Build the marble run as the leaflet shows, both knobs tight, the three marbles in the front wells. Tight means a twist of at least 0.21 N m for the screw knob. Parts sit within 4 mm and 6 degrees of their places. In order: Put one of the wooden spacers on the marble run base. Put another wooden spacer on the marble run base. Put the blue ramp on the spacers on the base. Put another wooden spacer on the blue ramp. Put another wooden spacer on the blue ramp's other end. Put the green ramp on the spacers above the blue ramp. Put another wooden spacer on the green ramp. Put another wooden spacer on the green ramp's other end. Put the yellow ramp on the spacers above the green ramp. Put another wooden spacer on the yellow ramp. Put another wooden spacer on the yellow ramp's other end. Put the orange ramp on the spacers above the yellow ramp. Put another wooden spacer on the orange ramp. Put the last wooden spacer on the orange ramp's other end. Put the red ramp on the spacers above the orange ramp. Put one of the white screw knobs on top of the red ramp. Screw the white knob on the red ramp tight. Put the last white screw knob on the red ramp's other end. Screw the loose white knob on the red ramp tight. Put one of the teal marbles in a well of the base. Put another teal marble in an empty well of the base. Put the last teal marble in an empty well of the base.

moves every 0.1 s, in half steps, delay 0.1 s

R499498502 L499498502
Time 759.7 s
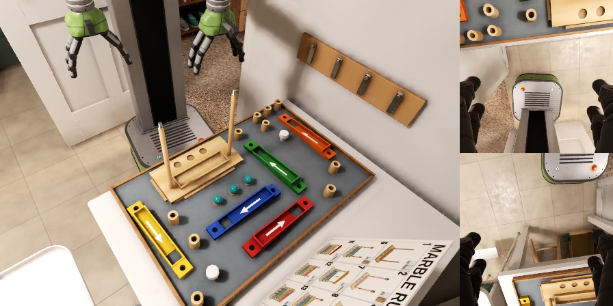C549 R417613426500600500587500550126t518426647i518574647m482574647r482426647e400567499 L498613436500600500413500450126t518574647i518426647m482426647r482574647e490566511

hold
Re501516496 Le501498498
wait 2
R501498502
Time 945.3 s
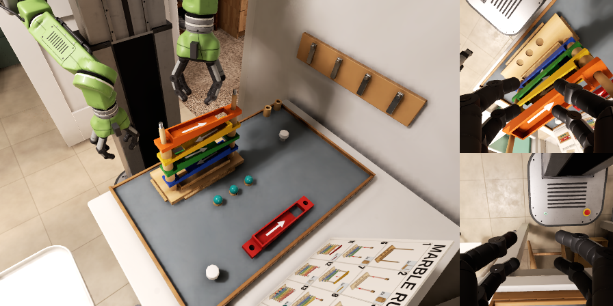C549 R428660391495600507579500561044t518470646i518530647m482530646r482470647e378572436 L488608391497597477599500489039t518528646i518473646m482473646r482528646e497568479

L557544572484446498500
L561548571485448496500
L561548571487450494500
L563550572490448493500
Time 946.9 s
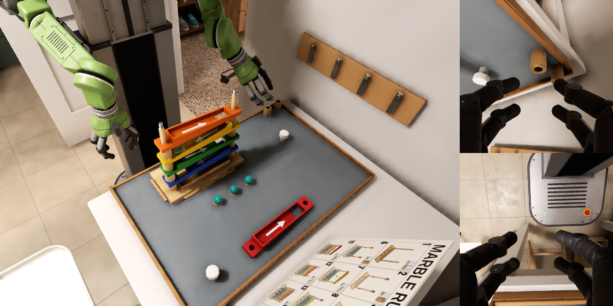C549 R428660391495600507579500561044t518470646i518530647m482530646r482470647e378572436 L540646441563577496506500600039t518528646i518472647m482472646r482528646e478570512

hold
hold
L502500501
hold
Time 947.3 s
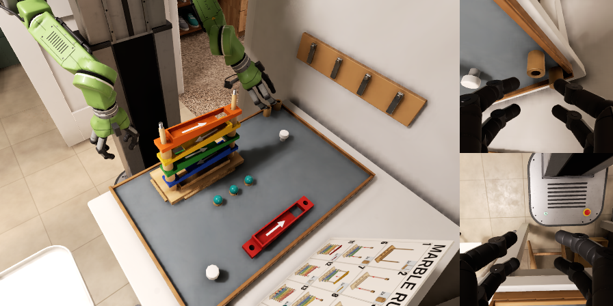C549 R428660391495600507579500561044t518470646i518530647m482530646r482470647e378572436 L542649441564577498503500600039t518528646i518472647m482472646r482528646e475572508

hold
hold
hold
L501500498
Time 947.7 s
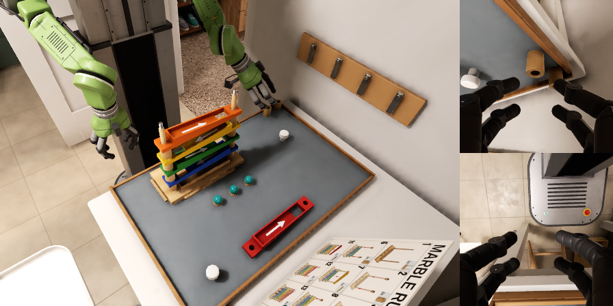C549 R428660391495600507579500561044t518470646i518530647m482530646r482470647e378572436 L542649441564577498503500600039t518528646i518472647m482472646r482528646e475572508

L501500496
hold
hold
hold
L511516499
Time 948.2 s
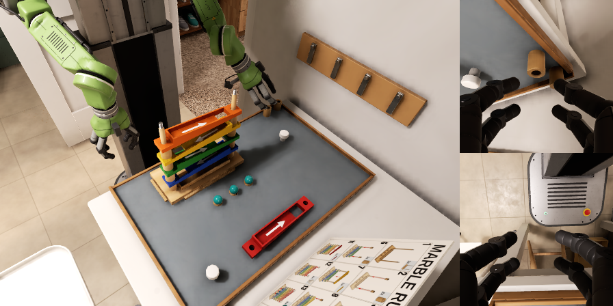C549 R428660391495600507579500561044t518470646i518530647m482530646r482470647e378572436 L542649441564577498504500600039t518528646i518472647m482472646r482528646e475572508

L521530498
L519536497
L509534498
L502522501
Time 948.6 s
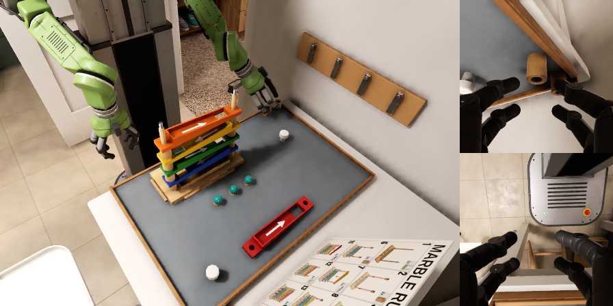C549 R428660391495600507579500561044t518470646i518530647m482530646r482470647e378572435 L545654441564577498503500600039t518528646i518472647m482472646r482528646e470575503

hold
hold
L500500500t500498500i500503500m500502500r500498500
Lt500492500i500508500m500508500r500492500
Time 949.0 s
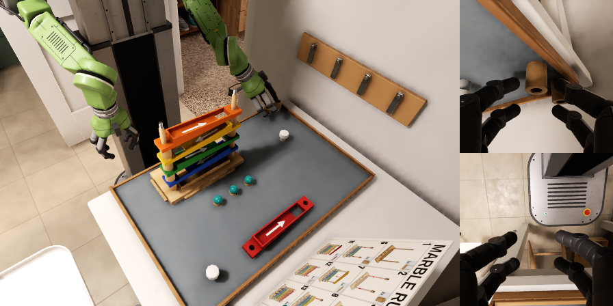C549 R428660391495600507579500561044t518470646i518530647m482530646r482470647e378572436 L546657441564577498504500600039t518528646i518472647m482472646r482528646e470575502

L501500498t500488500i500512500m500511500r500488500
Lt500489500i500511500m500511500r500489500
Lt500497499i500506499m500505499r500495499
Lt500494498i500511496m500509497r500492497
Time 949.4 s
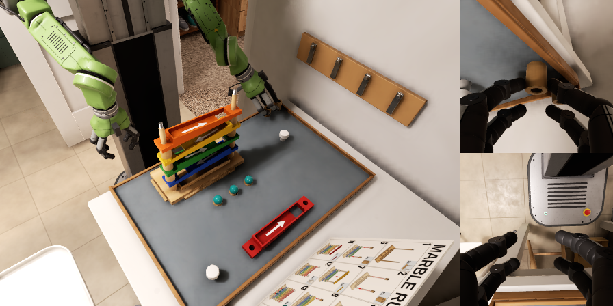C549 R428660391495600507579500561044t518470646i518530647m482530646r482470647e378572436 L546657441564577498504500600021t518518647i518481647m482482646r482518647e470576502

Lt500490495i500517492m500513494r500487494
Li500515493
Lt500487495i500516494m500509497r500491497
hold
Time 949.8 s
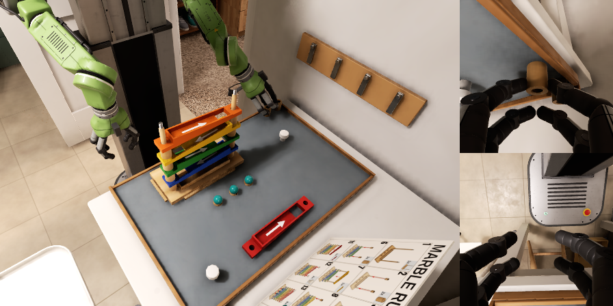C549 R428660391495600507579500561044t518470646i518530647m482530646r482470647e378572436 L546657441564577498504500600019t518518646i518483646m482493642r482507642e470576502

Lm500504499
Li500517494
hold
L500496500
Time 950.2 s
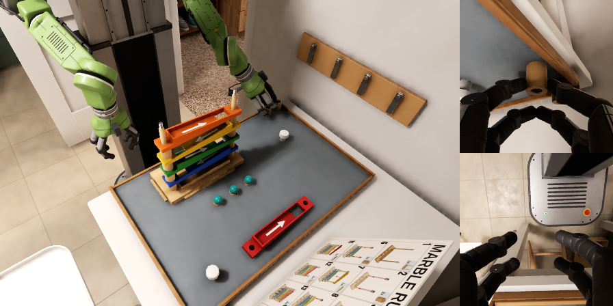C549 R428660391495600507579500561044t518470646i518530647m482530646r482470647e378572436 L546657441564577498504500600019t518517646i518482646m482494642r482507643e470576502

L501478498
L499456496
L491436487
L484424477500504500500
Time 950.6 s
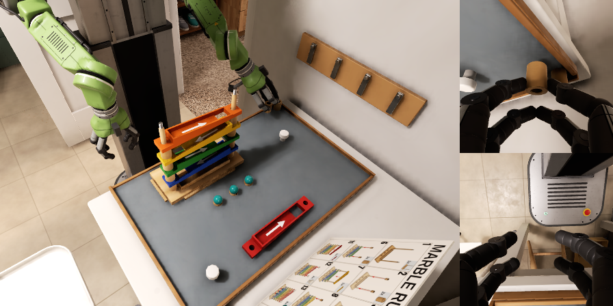C549 R428660391495600507579500561044t518470646i518530647m482530646r482470647e378572436 L545651441564577498503500600019t518517646i518483646m482494642r482507643e470574503

Re500498500 L474422459500508500500e573498535
L465424447500508500500e597512519
L462426442500508500500e599516496
L462426442500510500500e581516477
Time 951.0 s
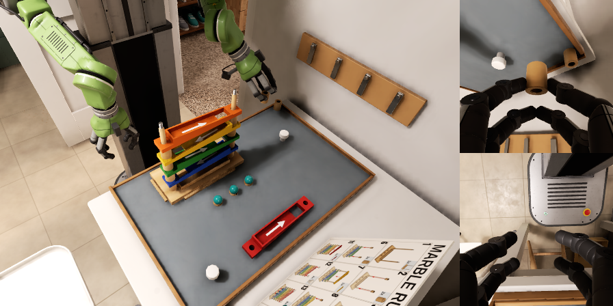C549 R428660391495600507579500561044t518470646i518530647m482530646r482470647e378572436 L539634431564577494509500600019t518517646i518483646m482494642r482507643e484573510

L460426441500510500500e565518462
L458424441500508500500e550524448
L458424441502508499500
L458426441502510499500
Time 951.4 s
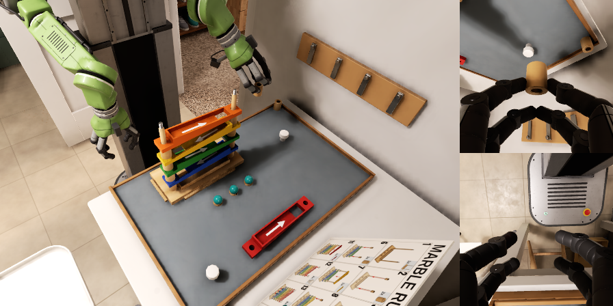C549 R428660391495600507579500561044t518470646i518530647m482530646r482470647e378571435 L530617419564576489516500599019t518517646i518483646m482494642r482507643e499577503

L460426441500514500500
L462426442499516502500
L463428440500516500500
Re500502500 L464432436500516500500e486498423
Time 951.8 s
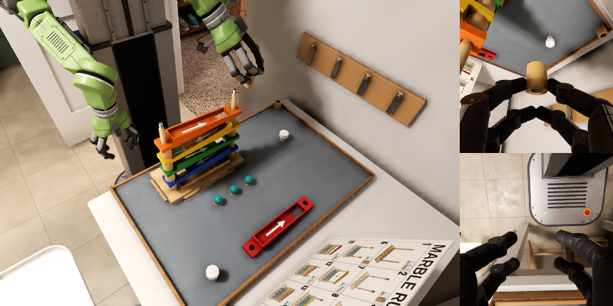C549 R428660391495600507579500561044t518470646i518530647m482530646r482470647e378571435 L521601407562577483526500596019t518517646i518483646m482494642r482507643e502580488

Re500504500 L467440433500514500500e481482428
Re500504500 L468450435500512500500e482472437
Re500504500 L473476447500508500500e486478453
L479500463500504500500
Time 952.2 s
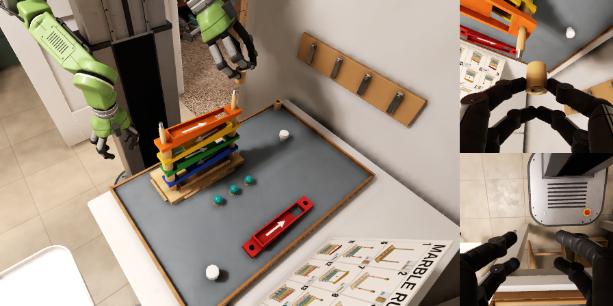C549 R428660391495600507579500561044t518470646i518530647m482530646r482470647e378572435 L514589392560577477536500593019t518517646i518483646m482494642r482507643e499577473

L487506480
hold
hold
L501500502499502502500
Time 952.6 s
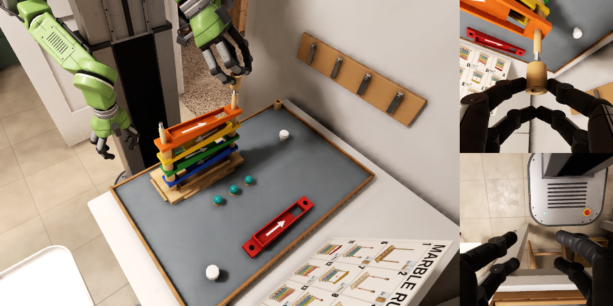C549 R428660391495600507579500561044t518470646i518530647m482530646r482470647e378572436 L512590388560576477537499593019t518517646i518483646m482494642r482507643e497576468

hold
hold
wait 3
L502502501
hold
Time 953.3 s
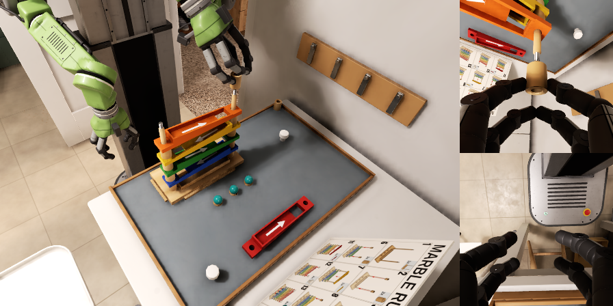C549 R428660391495600507579500561044t518470646i518530647m482530646r482470647e378572436 L512590389559577476537500593019t518517646i518483646m482494642r482507643e498576468

hold
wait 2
L500502500502500501500
L500506500
L500510500
